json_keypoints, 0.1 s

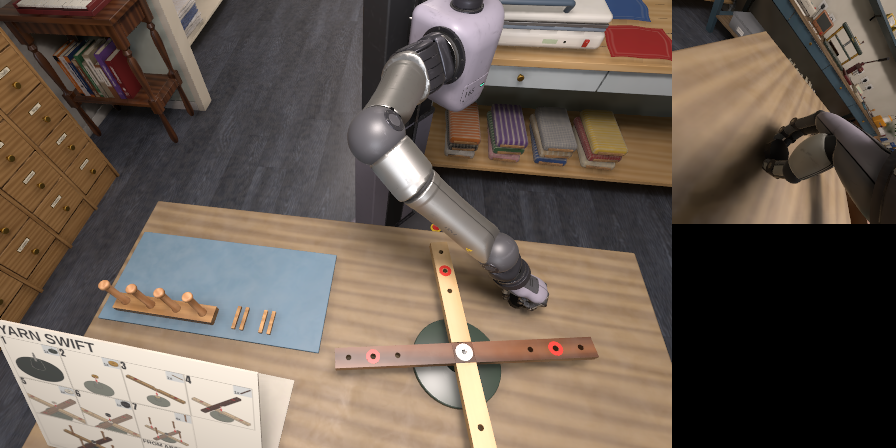R 502 -251 21, 0 0 -100, 83 55 0, 25, tips 13 19 104, 20 56 105, 5 58 105, -8 34 49. Base. Camera 507 -710 756, -46 33 -83, 63 77 -5
{"arm": {"points": [501.9, -250.9, 141.0, 482.7, -263.4, 21.1, 520.5, -238.3, 21.0], "thumb": [13.2, 19.0, 104.4], "index": [20.3, 56.2, 105.2], "middle": [5.0, 57.7, 105.2], "ring": [-8.2, 34.0, 48.9]}, "base": [0.0, 0.0, 0.000]}

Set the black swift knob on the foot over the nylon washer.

{"arm": {"points": [502.6, -250.9, 184.2, 489.7, -259.3, 64.2, 515.0, -242.5, 64.1], "thumb": [14.1, 34.8, 100.5], "index": [19.3, 49.8, 104.0], "middle": [4.6, 50.3, 103.0], "ring": [-8.2, 34.8, 48.1]}, "base": [-0.1, 0.0, 0.001]}
